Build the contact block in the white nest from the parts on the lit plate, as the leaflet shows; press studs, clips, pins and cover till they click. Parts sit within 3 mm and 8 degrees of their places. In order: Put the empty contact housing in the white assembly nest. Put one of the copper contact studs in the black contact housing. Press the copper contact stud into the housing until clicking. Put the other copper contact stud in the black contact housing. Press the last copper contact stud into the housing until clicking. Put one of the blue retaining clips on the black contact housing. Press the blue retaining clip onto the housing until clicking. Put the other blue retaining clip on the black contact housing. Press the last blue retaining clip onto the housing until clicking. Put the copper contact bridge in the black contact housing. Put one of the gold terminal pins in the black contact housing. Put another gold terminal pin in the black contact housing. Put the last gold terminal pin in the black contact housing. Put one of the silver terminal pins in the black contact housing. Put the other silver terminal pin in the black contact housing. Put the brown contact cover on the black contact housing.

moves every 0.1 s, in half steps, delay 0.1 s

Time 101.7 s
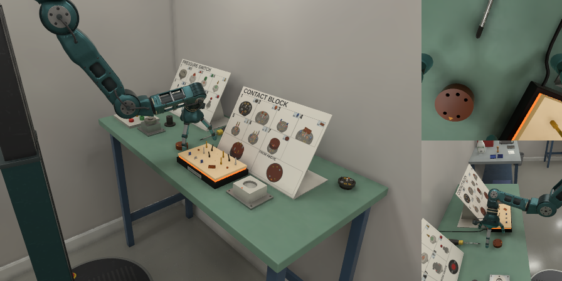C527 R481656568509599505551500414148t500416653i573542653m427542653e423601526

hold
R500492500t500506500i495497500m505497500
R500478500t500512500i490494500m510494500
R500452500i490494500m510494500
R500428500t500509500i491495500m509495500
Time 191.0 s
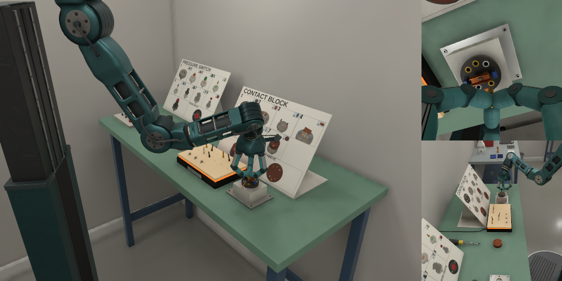C527 R529645473500600500480500402000t500492636i507504636m493504636e462602461

hold
R500502500
Ri494495494
R500502500i494495494
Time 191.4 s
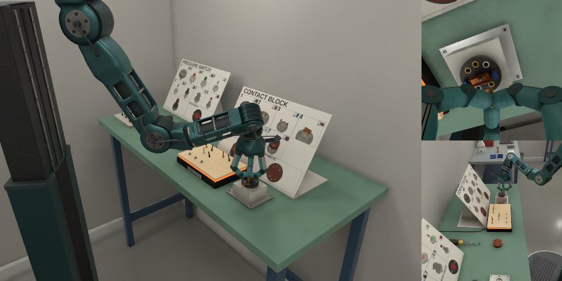C527 R529645473500600500480499402000t500492636i507504636m493504636e461602462

R500506500i494495494
R502510500i494495494m504497496
R502512500i494495495
R500512500i494495495m504497497
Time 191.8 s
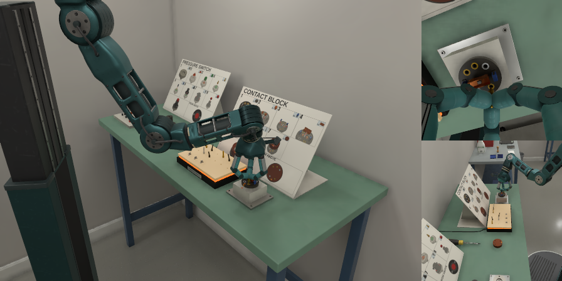C527 R529647473500600499480499402000t500492636i507504636m492504635e461602461

R498512500i494495495m505496496
R500514500i494495495m505496496
R500516500t500505496i493494494m506495495
R500518500t500506496i492494494m507495495
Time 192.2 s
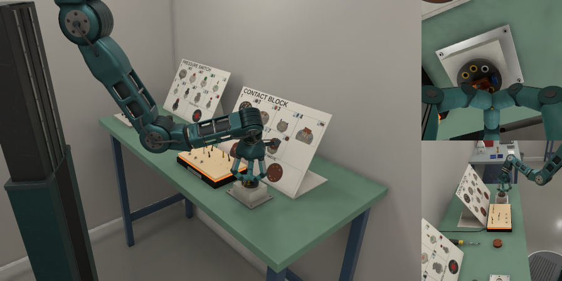C527 R529648473500600500480500402000t500492635i507504635m492504635e461602461

R498520500i492493493m508495495
R498520500i492493493m508495495
Ri492493494m508495495
Ri492493494m508495495
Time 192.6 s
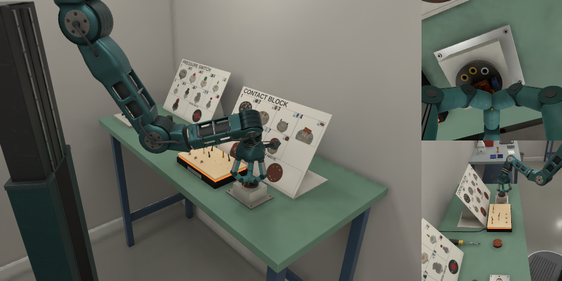C527 R529650473501600500480500402000t500492635i507504635m492504634e461602462

Ri492493494m508495495
Ri492493494m508495495
R498510500t500503498i496497497m504497498
R498504500t500500501i499500500m501500500
R500502500t500499500i501500500m499500500
R500502500t500498500i501501500m498501500
Rt500497500i502501500m498501500
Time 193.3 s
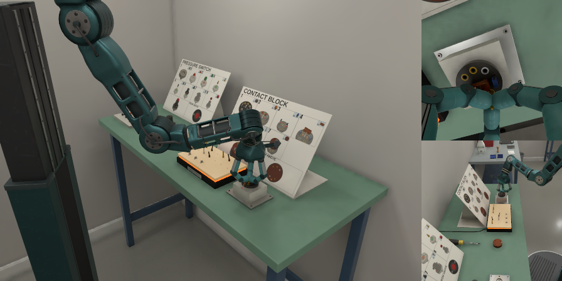C527 R529650473500600499480499402002t500491635i508504635m492505635e461602462

Rt500497500i503501500m498501500
R498492500t500497500m498501500
R500480500i503501500
R495468514500496500500t500498501i502501501m498501501
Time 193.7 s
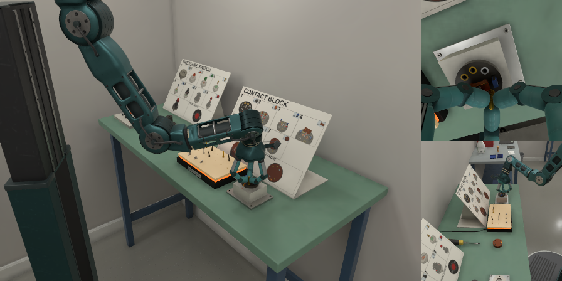C527 R529649473500600499480499402008t500488635i510506635m489506635e461602462

R487460540500490500500i502501501
R476468570500484500500
R468484590500482500500m499500501
R462496600500482500500t500499500
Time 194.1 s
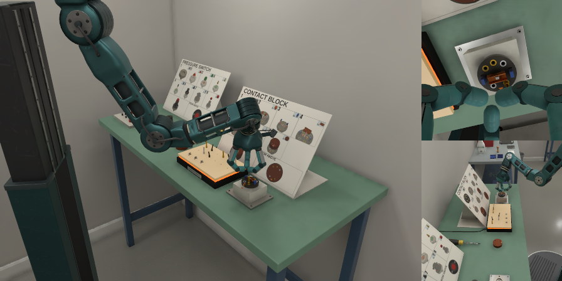C527 R526642483500600499488499401011t500486636i512507636m488507635e460603466

R463500602500482500500
R463500602502482500500
R465500601502482500500
R463502602502484501500
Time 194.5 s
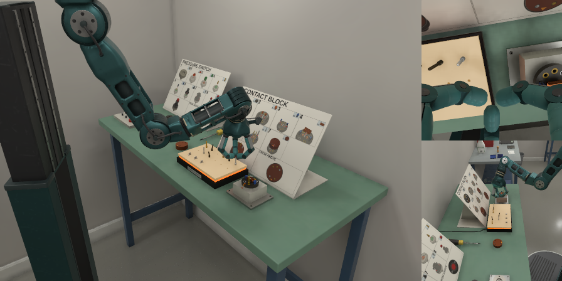C527 R518642505501600499501499400012t500485636i512507636m488507636e456604474

R465502601502484501500
R469516586502484500500
R480538561500486500500
R487548532500490500500
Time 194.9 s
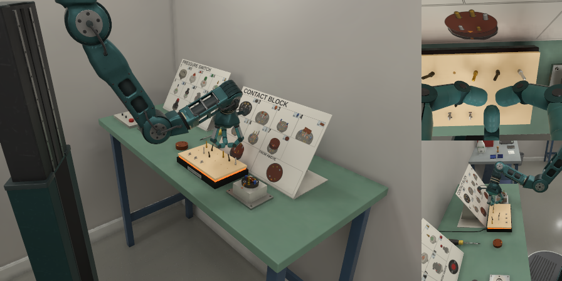C527 R511644524501600499513499401012t500485636i512507636m488507636e455603481

R495540512
R499530502
R500520500
R500512500
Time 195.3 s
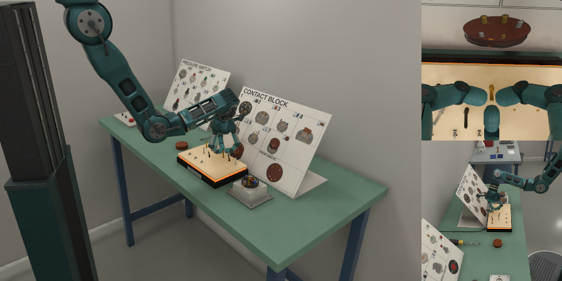C527 R510652527500600499516499401012t500485636i512507636m488507636e454603481

hold
hold
hold
Rt500505500i496498500m504498500
hold
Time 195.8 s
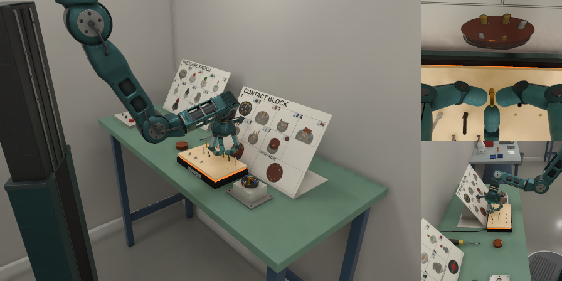C527 R510653527500600500516499401012t500485636i512507636m488507636e454604481

Rt500505500m504498500
Rt500505500i496498500m504498500
Rt500504500i496498500m504498500
Rt500500499i499500500m501500500
